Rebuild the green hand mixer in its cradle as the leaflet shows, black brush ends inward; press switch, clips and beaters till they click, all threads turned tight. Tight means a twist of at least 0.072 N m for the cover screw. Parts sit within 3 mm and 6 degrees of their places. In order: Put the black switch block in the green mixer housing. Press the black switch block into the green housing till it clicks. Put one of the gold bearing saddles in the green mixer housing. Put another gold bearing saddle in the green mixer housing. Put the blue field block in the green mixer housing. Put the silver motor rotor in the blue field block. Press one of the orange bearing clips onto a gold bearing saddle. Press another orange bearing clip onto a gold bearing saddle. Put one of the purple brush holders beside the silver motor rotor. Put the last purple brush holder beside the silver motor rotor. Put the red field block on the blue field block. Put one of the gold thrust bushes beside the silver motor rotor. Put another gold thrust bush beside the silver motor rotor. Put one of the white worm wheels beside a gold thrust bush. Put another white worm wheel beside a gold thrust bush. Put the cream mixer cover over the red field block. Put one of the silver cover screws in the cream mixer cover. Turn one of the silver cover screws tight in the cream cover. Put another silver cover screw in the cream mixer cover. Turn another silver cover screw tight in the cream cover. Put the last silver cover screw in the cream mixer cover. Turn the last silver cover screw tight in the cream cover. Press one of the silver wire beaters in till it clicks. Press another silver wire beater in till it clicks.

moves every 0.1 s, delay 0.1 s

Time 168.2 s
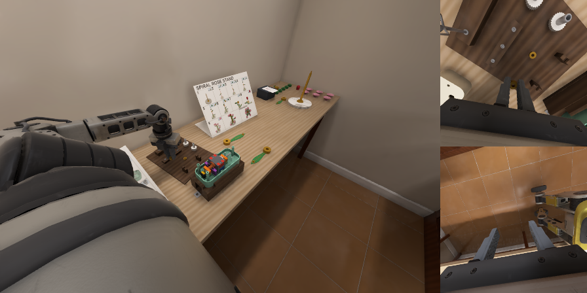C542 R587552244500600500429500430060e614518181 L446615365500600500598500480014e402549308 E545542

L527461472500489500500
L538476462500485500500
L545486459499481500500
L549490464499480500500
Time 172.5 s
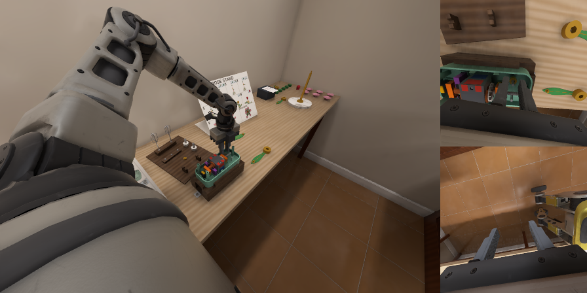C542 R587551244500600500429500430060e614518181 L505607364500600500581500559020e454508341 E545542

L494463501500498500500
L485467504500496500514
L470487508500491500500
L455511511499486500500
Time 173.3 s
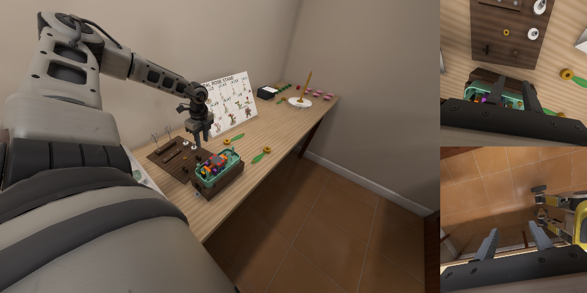C542 R587551244500600500429500430060e614518181 L478603371500600500561500579034e431509334 E545542

L451531512500486500500e473529489
L458537510500488501500
L473537506501492501500e503511504
L490532503e516500511
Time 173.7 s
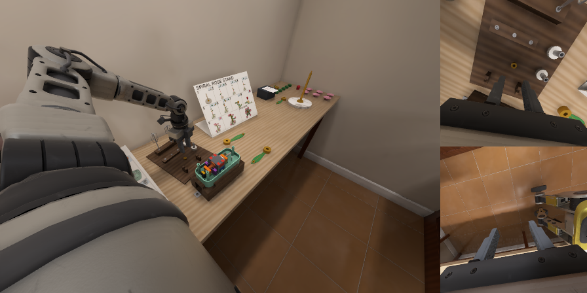C542 R587551244500600500429500430060e614518181 L459617375500600499545501590034e420521330 E545542

L500520501
L501508500
L501501500500500500500
L500500500
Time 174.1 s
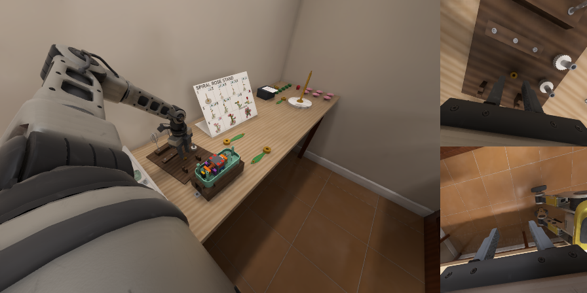C542 R587551244500600500429500430060e614518181 L458624376500600500544500590034e424521334 E545542

hold
hold
L500507500
L500516499
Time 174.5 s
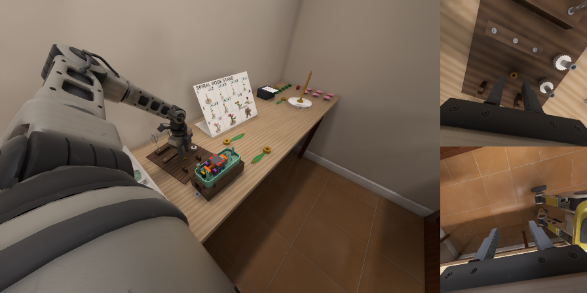C542 R587551244500600500429500430060e614518181 L458625376500600500543500590034e425521334 E545542

L500519499
L500516500
L500509500
hold
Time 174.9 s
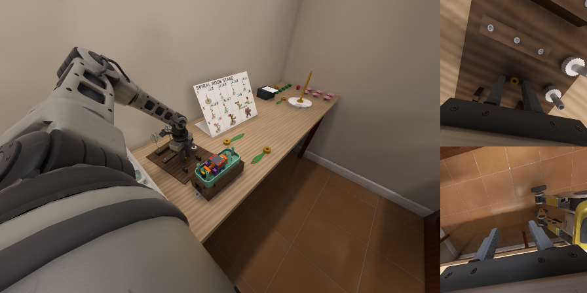C542 R587551244500600500429500430060e614518181 L458632375500600500544500590034e429523337 E545542

hold
L500500500500500500466
hold
hold
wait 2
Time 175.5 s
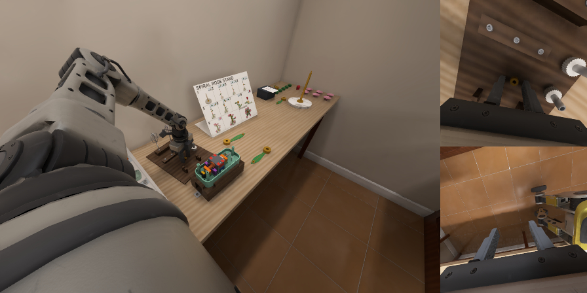C542 R587551244500600500429500430060e614518181 L458632375500600500544500590032e430523337 E545542

hold
hold
hold
L500487500
L500475500
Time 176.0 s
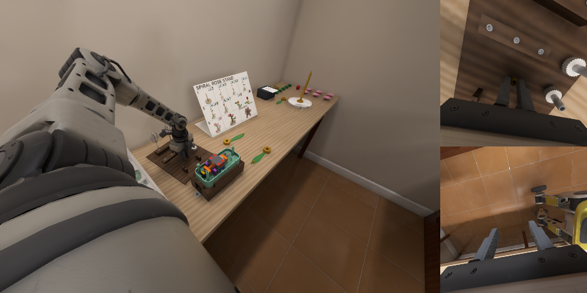C542 R587551244500600500429500430060e614518181 L458632375500600500544500590014e430523337 E545542

L501470500e475499485
L500472499
L500473500e480505486
L506471498e490496492
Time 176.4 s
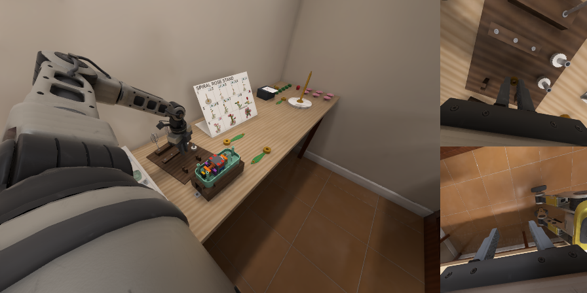C542 R587552244500600500429500430060e614518181 L458619375500600500544500590014e420523331 E545542

L519464493500502500500e500480497
L532462489500504500500
L543470485500505500500
L550479482500505500500
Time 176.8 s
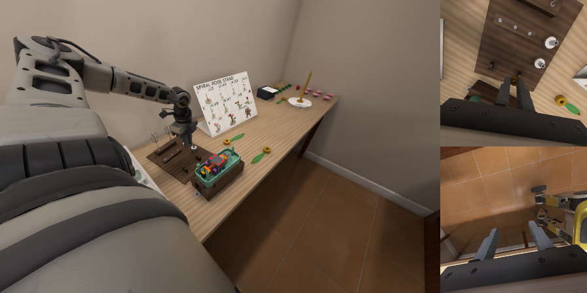C542 R587551244500600500429500430060e614518181 L468605372500600501547500588014e419517329 E545542

L553482481499505500500
L554481481499506499500
L554481481500506499500
L553482481500506499500
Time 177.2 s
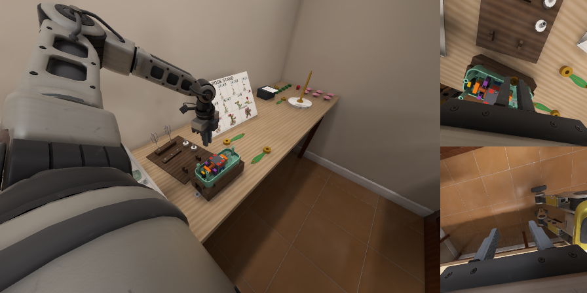C542 R587551244500600500429500430060e614518181 L490597364499600500554500584014e433507335 E545542

L553482481500505499500
L547491483500505499500
L531513489
L515530496
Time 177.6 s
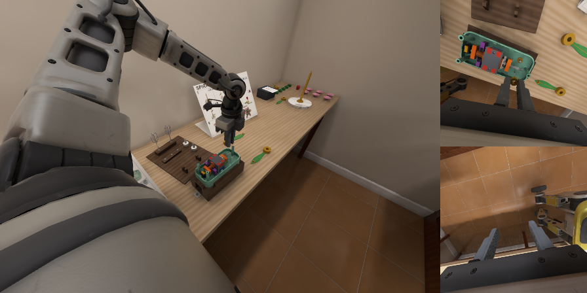C542 R587552244500600500429500430060e614518181 L511592356500600500561500580014e451499337 E545542

L505532500
L501524500500501500500
L499512500
hold
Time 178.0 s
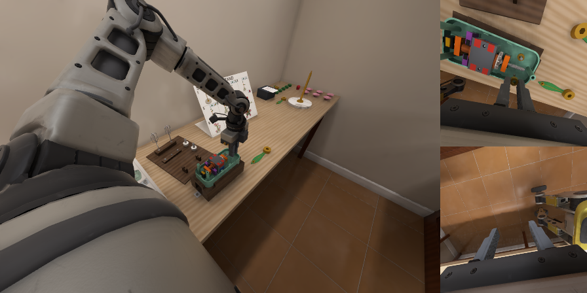C542 R587551244500600500429500430060e614518181 L514604355500600500561500579014e459503340 E545542

hold
hold
L500505501
L499509501
L499510501
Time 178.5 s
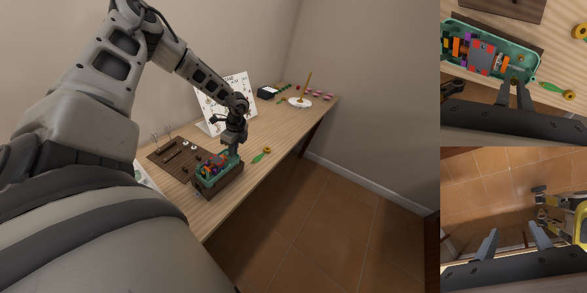C542 R587551244500600500429500430060e614518181 L514605355500600500561500579014e460504340 E545542

L500510500
L500512500
L500514500
L500513500
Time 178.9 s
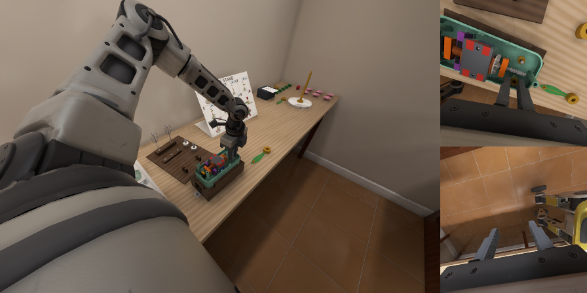C542 R587551244500600500429500430060e614518181 L513609356500600500561500579014e462506341 E545542

L500511500
L500506500
hold
hold
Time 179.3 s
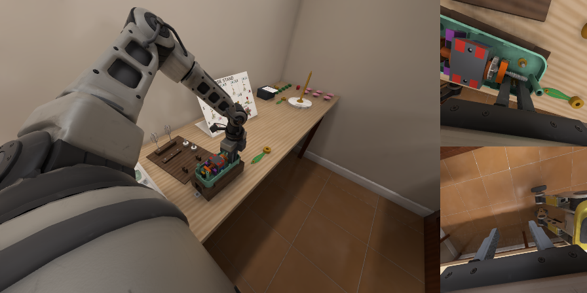C542 R587551244500600500429500430060e614518181 L514614356500600500561500579014e464508342 E545542

L500501500500499500510
L500501500500499500506
L499502499500500500500
hold
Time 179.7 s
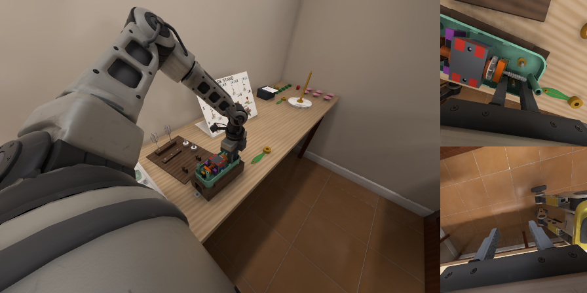C542 R587552244500600500429500430060e614518181 L514614356500600500561500580019e464508342 E545542

L499494499
L499481499
L500468500
L500461500
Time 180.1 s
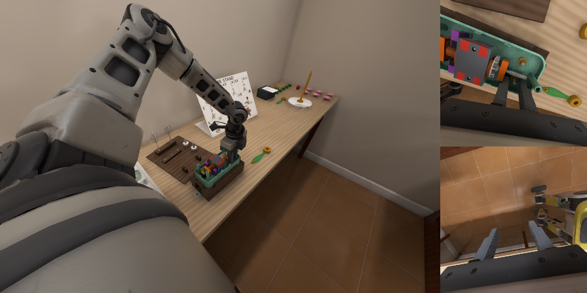C542 R587551244500600500429500430060e614518181 L513610355500600500561500579020e462506341 E545542

L495460501500498500500
L486461503500495500500
L470472507499490500516
L452489511499484500500
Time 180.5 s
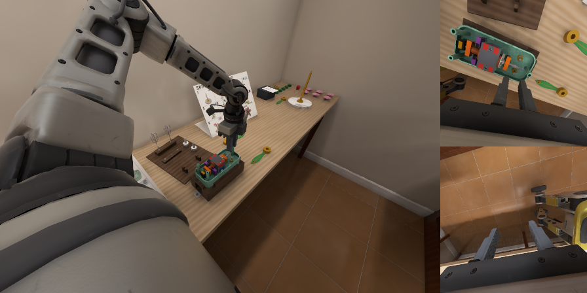C542 R587552244500600500429500430060e614518181 L511593356500600501558499581020e453499338 E545542

L441503514500481500500e444515488
L437507514500479500500
L440507512500480501500
L446506511500482501500
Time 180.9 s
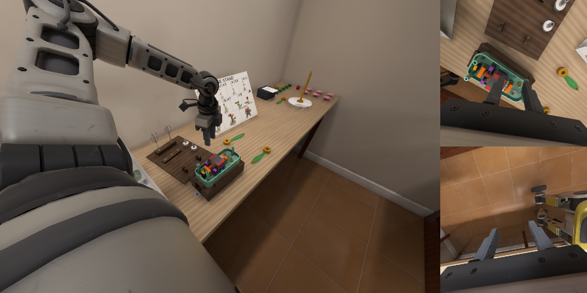C542 R587551244500600500429500430060e614518181 L488591362501600500535500594036e430504332 E545542

L452506510500484501500e475500482
L458505509500486501500e490485486
L465502508500488501500
L479501505500493501500
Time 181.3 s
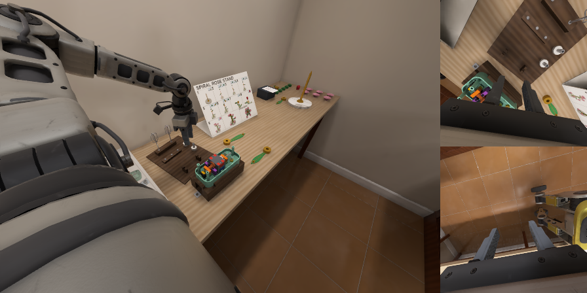C542 R587551244500600500429500430060e614518181 L467594366501600500511500599036e417506325 E545542

hold
hold
hold
B504500500
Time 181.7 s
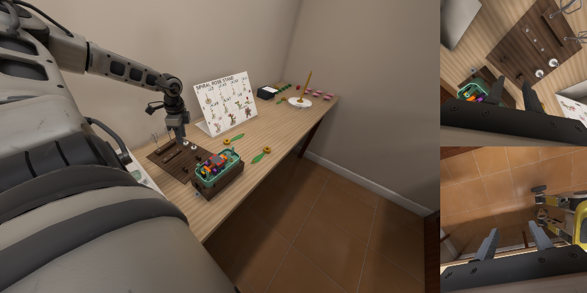C542 R587551244500600500429500430060e614518181 L462594367500600500505500600036e417504323 E545542

B517500499
B532500497
B542500496
B542500496
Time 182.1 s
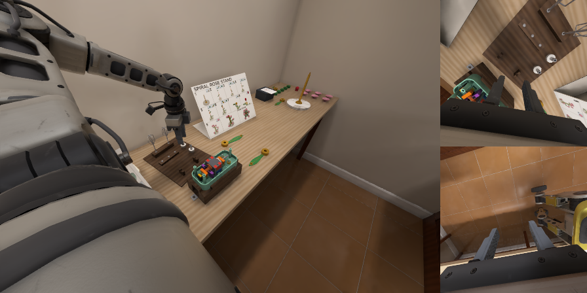C542 R587551244500600500429500430060e615518181 L462594367500600500505500600036e417504324 E545542

B533500497
B516500498
hold
hold
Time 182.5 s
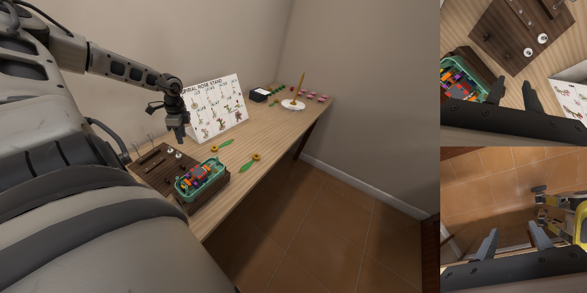C542 R587552244500600500429500430060e613518180 L461594367500600499505501600036e416504322 E545542

hold
hold
hold
hold
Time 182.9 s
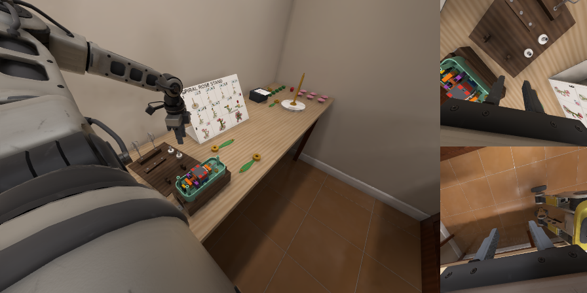C542 R587551244500600500429500430060e614518181 L462594367500600500505500600036e417504323 E545542

L488504509
L475509520
L464514530
L457517534
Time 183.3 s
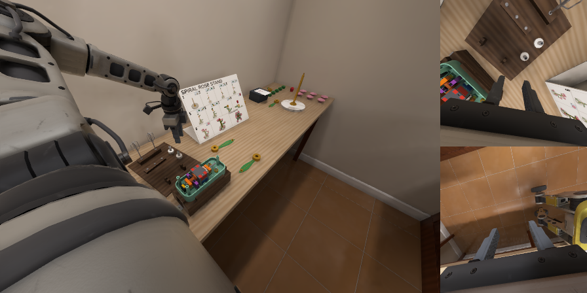C542 R587551244500600500429500430060e614518181 L456596371500600500505500600036e416506323 E545542

L458523534
L464529529501500500500
L478533517
L492531506
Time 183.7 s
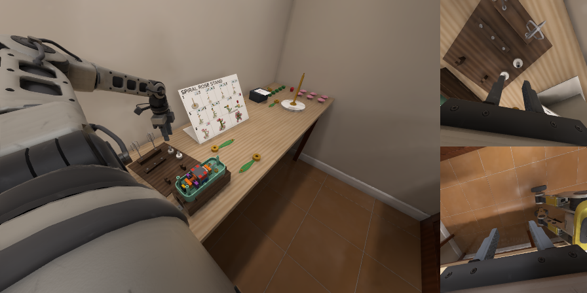C542 R587551244500600500429500430060e614518181 L440605385501600500505500600036e414518326 E545542

L500519500
L501507500
hold
hold
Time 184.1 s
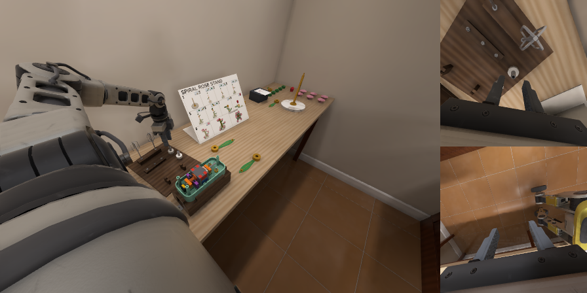C542 R587551244500600500429500430060e614518181 L437614386500600500505500600036e414527326 E545542

L501508499
L501517499
L501519499
L500516500
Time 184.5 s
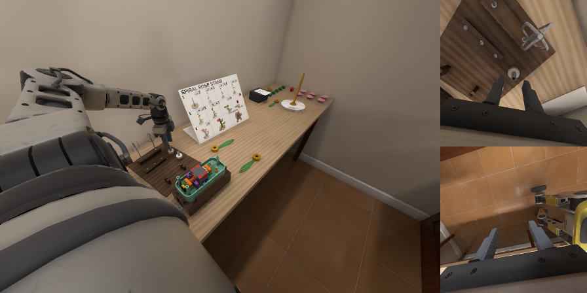C542 R587551244500600500429500430060e614518181 L438618386500600500505500600036e414530326 E545542

L500514500
L501512500
L500507500
hold
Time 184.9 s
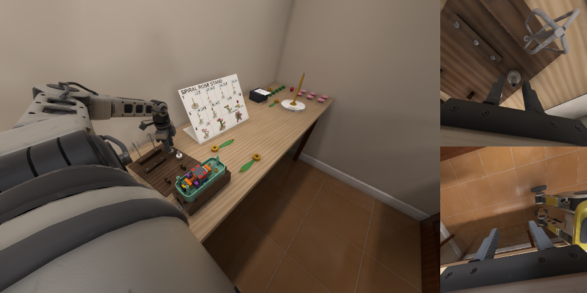C542 R587551244500600500429500430060e614518181 L438624386500600500505500600036e414537326 E545542

hold
L500500500500500500464
hold
hold
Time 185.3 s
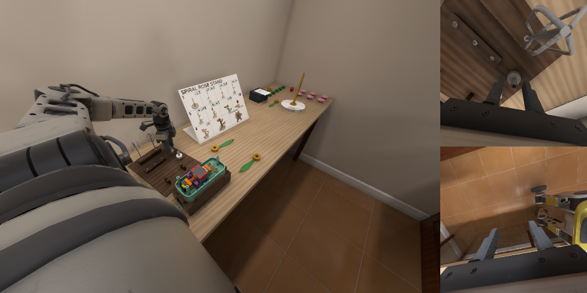C542 R587551244500600500429500430060e614518181 L438624386500600500505500600025e414537326 E545542

hold
hold
hold
L500487500
L501472500
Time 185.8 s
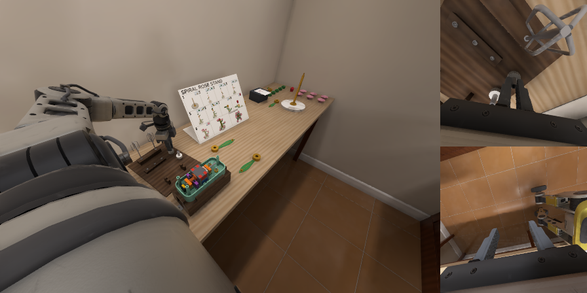C542 R587551244500600500429500430060e614518181 L438624386500600500505500600010e414537326 E545542

L503460498500502500500
L509456493500504500500
L523461483499509500500
L537470473499515500500
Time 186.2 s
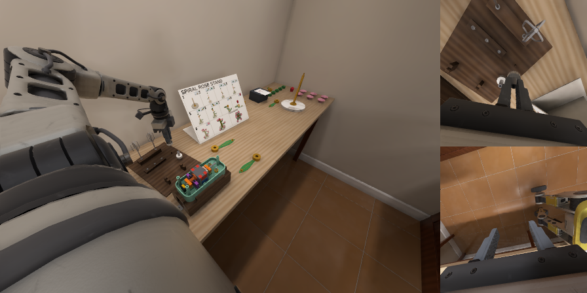C542 R587551244500600500429500430060e614518181 L441607384500600501509499600010e414521326 E545542

L544476468500518500500
L546477467500518500500
L546476468499518500500
L545476468499518500500
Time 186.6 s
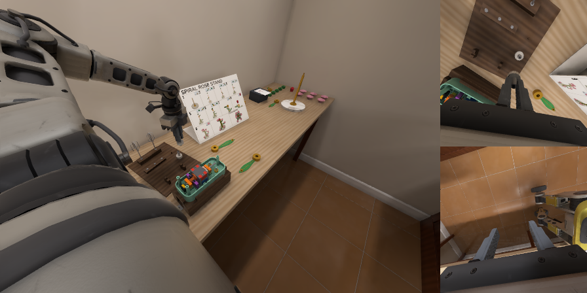C542 R587551244500600500429500430060e614518181 L460596370500600501535500594010e416508324 E545542

L545477468500518499500
L545477468500518499500e511494506
L545478468499518500500e517491509
L543483469499518500500e522488511
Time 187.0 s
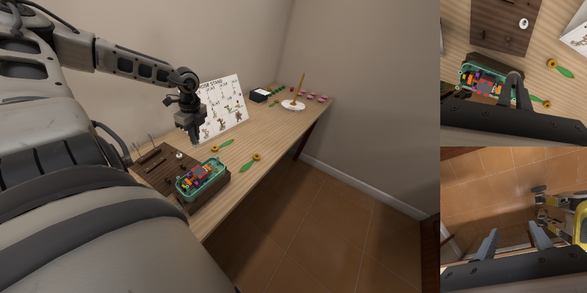C542 R587551244500600500429500430060e614518181 L479586356500600501559500581010e419505325 E545542

L530506479500512499500e521494512
L514528491500505499500
L504535498
L501529501
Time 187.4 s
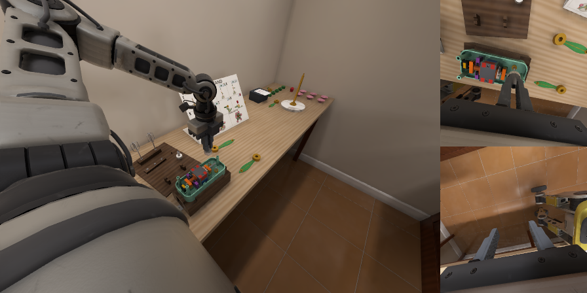C542 R587552244500600500429500430060e614518181 L490591349499600500570500571010e428502330 E545542

L500516501
hold
L499500500
hold
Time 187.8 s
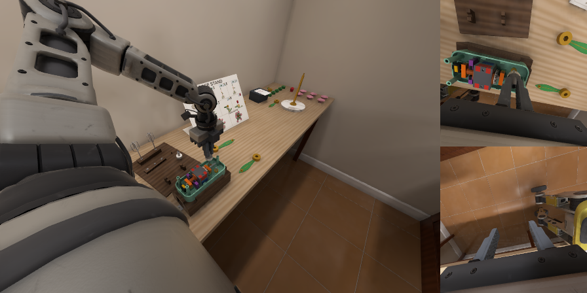C542 R587552244500600500429500430060e614518181 L490597349500600500570500571010e430504333 E545542

L500501500
L501505500
L501510500
L500512500
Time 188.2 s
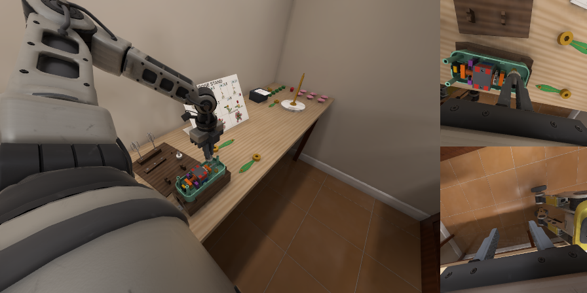C542 R587552244500600500429500430060e614518181 L490599349500600500570500571010e431504333 E545542

L500511500
L500511500
L500511500
hold
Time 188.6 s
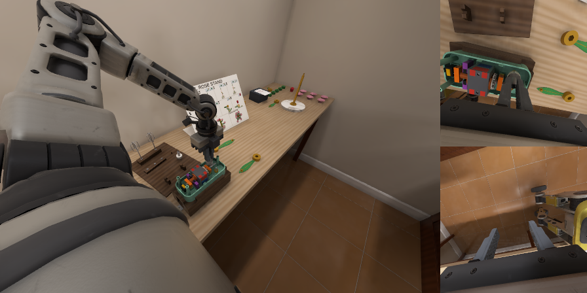C542 R587552244500600500429500430060e614518181 L490604349500600500570500571010e433506334 E545542

L500502500
hold
hold
L500500500
hold
